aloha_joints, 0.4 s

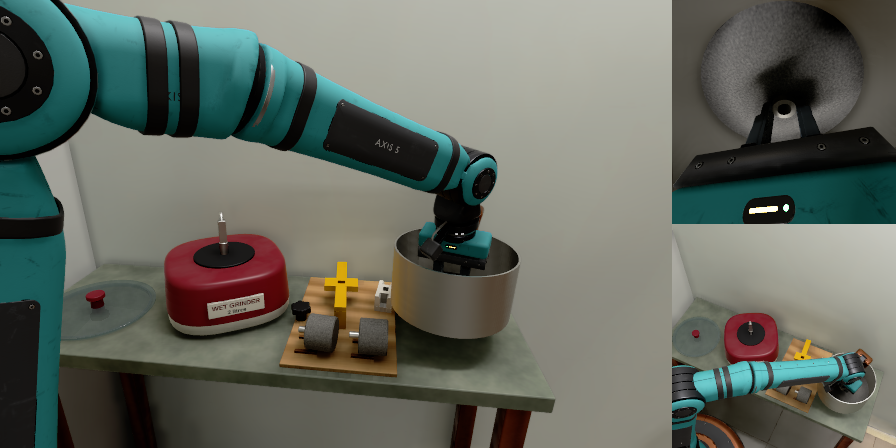R joints 39 7 103 5 61 -30, 603 -416 93, 16 -3 -99, 19 98 0, 31. Camera -68 -393 460, 90 26 -35, 28 -96 1
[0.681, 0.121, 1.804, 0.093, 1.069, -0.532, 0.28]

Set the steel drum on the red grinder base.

[0.561, -0.001, 1.848, 0.074, 1.133, -0.402, 0.19]
